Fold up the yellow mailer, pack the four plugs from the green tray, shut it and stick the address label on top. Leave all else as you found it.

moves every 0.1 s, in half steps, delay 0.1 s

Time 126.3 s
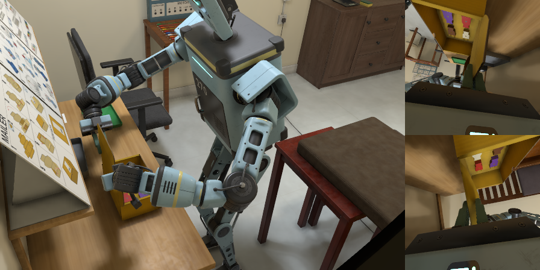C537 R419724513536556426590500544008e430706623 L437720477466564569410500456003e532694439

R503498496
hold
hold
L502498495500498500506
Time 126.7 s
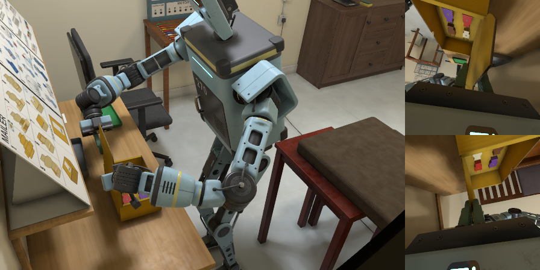C537 R420724512536556426590500544006e430706622 L437720477467564569410500457023e531694440

R500500500 L511494477
L522490455499500503500
L535488433496500506500
L542492418494500510492
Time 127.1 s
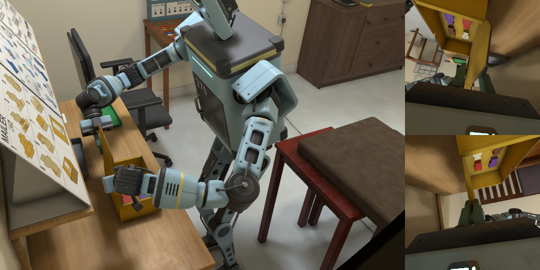C537 R420724512536556425590500544006e430706623 L439719472466564569410499456029e534693438

L542504411493500513500
L536516417494500514472
L510530436496502511500
L485536458
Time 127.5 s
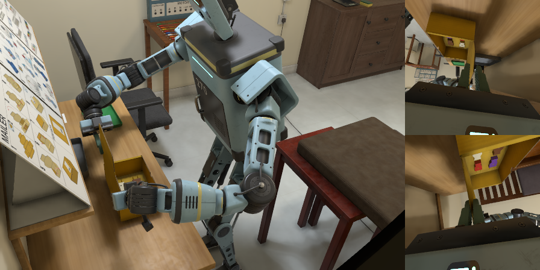C537 R420724512536556425590500544006e430706623 L448720454460564566411489456006e544690435

L481524480498500501500
hold
L500500500
hold
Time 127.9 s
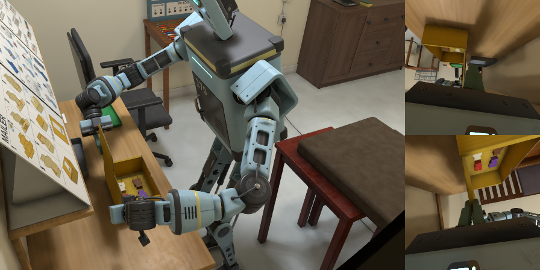C537 R420724512536556425590500544006e430706623 L445724448459564565411486457000e541692437

L497502504
L482508518500502500500
L472512537500504500514
L488510547501504497511
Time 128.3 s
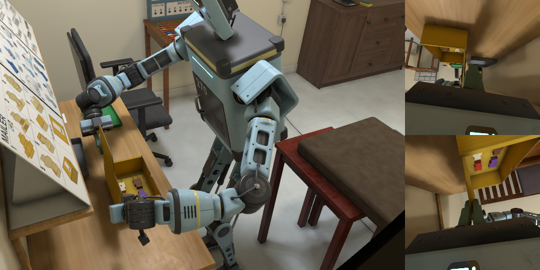C537 R420724512536556425590500544006e430706623 L444725449459564565411486458000e540693437

L510504546502502495531e514498497
L518502540506500495500
L509500536509500495531
L496500536509502495500
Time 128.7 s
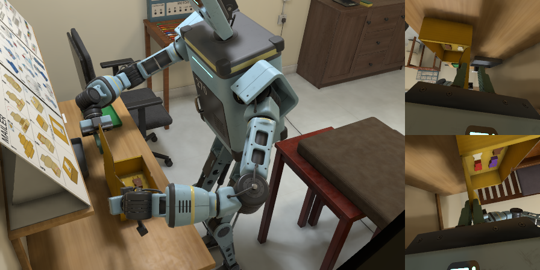C537 R420724513536556426590500544006e430706623 L444726459462564567410489459031e540693437

L486498539509502495511
L478496545512500496500
L475492548512500496486
L473490548510500497500
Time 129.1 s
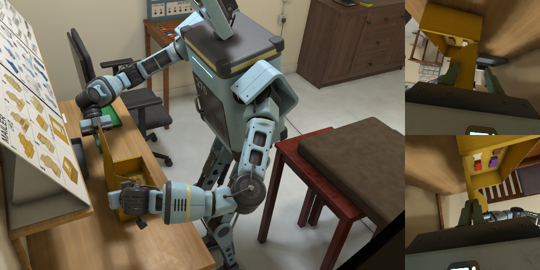C537 R419724512536556425590500543006e430706623 L442726467465560572409496459057e537695439

L473490540508498498466
L480492531506498499500
L487492522503500501471
L493496513
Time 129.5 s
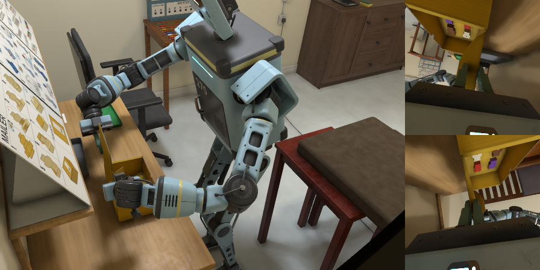C537 R419724513536556425590500544006e430706623 L437725476466556575409500459022e532697441

L497498508
hold
hold
hold
R508502498496504506500 L504500507497498508500
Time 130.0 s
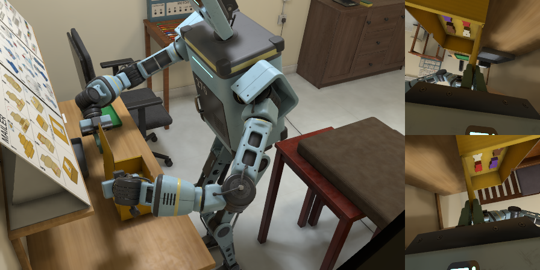C537 R419724513537556426590500545006e430706623 L436724477466556576409500459005e532697441

R513502500494504514500 L509500509494498514500
R520504503490502521500 L515502512491498522500
R523506506487502527500 L521504514488498529500
R526508507486502530500 L523506515487500531500
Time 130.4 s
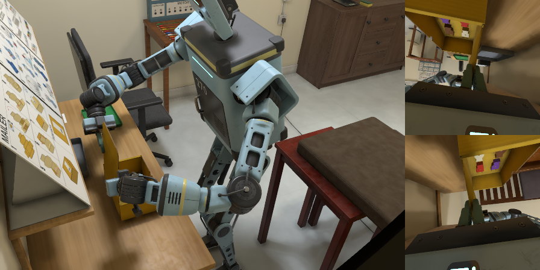C537 R421724514531556423589511544006e431707627 L438724478461556573409489459005e537698440

R528510506485502532500 L523506515486500534500
R526512507483502533500 L522510516484500535500
R526514507483502533500 L522512516486500534500
R526516507483502533500 L521514514486500534500
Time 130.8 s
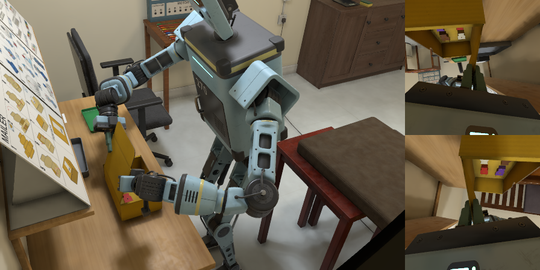C537 R427725516518553417583537542006e434711635 L444726481447552567415463462005e549699439

R526518507482502531500 L521514514486500534500
R523518506484502531500 L520514512485500532500
R520518503485502528500e523522522 L517512512488500529517
R512512501490502516500e514514513 L509508509494500519500
